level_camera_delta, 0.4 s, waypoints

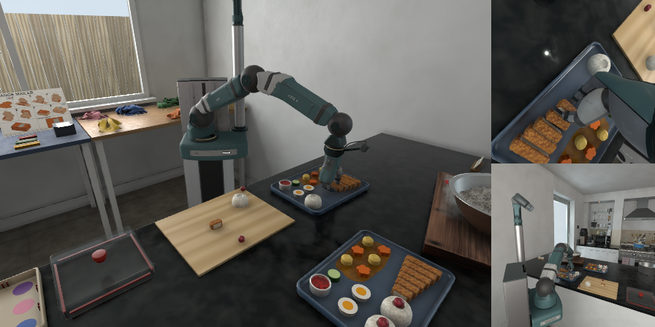R 313 489 868, 40 81 43, -66 58 -48, 6, tips 15 31 124, 16 61 126, 7 43 69. Base. Camera 523, -1 42 91, 100 1 0

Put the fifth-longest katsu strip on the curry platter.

R500502500500500500494t502505499i501494498m500500500 B500500500
